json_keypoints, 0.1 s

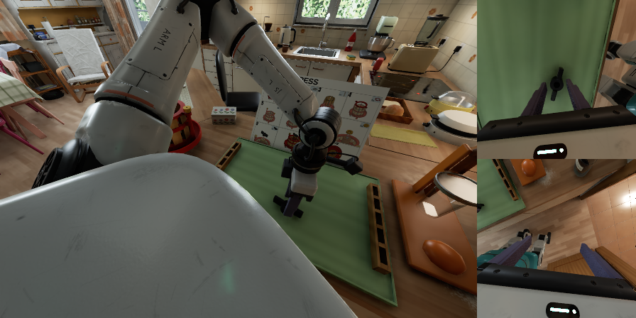R 330 -280 347, 0 0 -100, 0 -100 0, 128. L 375 207 44, 0 0 -100, -74 -67 0, 51. Base. Head 58 44. Camera 114 69 471, 38 61 -69, 85 -53 0
{"right": {"points": [329.8, -280.4, 466.9, 330.1, -206.3, 346.9, 329.8, -354.3, 346.8]}, "left": {"points": [375.2, 206.8, 164.4, 348.8, 183.4, 44.3, 401.1, 231.3, 44.4]}, "base": [0.0, 0.0, 0.000], "head": [1.010, 0.768]}

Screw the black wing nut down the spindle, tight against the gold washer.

{"right": {"points": [329.4, -280.4, 467.0, 329.7, -206.4, 347.0, 329.4, -354.4, 347.0]}, "left": {"points": [374.8, 206.9, 149.6, 351.2, 185.7, 29.6, 398.4, 228.9, 29.7]}, "head": [1.008, 0.768]}
